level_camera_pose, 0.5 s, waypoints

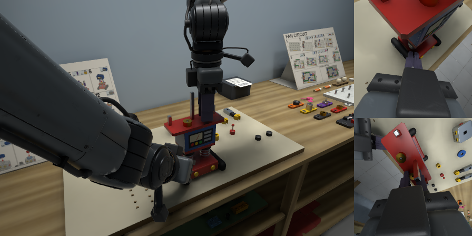R 61 245 476, 0 100 0, -10 0 99, 20. L 0 363 413, 30 66 69, 92 0 -40, 3. Base. Camera 430, -2 47 88, 100 4 0
R515561369500600500490500599020 L500591353530566569592500460003 B500500500

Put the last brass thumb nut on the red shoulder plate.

R515562369499600500583501556010 L500592353530567568592500460006
